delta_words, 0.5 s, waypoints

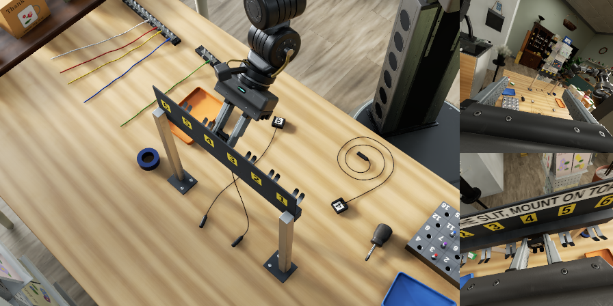R -76 873 548, -48 72 -49, -72 0 70, 29. L 720 671 611, -88 7 -48, -48 -24 84, 110. Camera 1158, -6 86 50, 100 7 0

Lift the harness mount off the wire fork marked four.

R right 32 up 7 away 18 tipaway 0 close 28 L right 0
